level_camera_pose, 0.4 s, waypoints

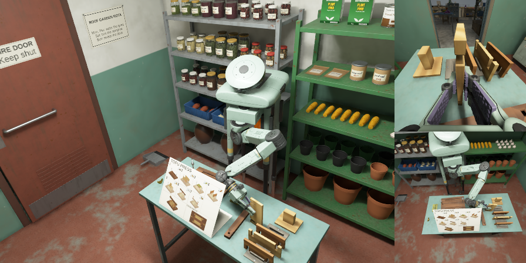R 182 1208 1100, 59 43 -68, -75 0 -66, 11. Base. Camera 2105, -5 53 85, 100 10 0
R546802525559543432425500434011 B500500500

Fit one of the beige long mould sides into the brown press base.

R545795525559543432425500434000
